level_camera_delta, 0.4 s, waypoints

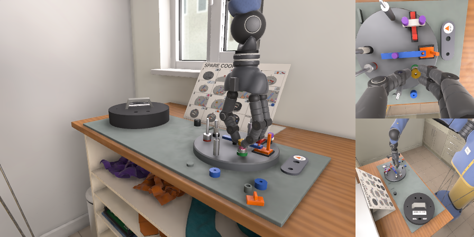R 166 200 531, 2 100 -2, 62 -3 -78, 15, tips 0 -20 178, 15 16 179, -15 19 179. Base. Camera 278, 0 27 96, 100 1 0

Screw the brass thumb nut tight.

R502501501499592500485t500513495i500493497m500492497 B500501500
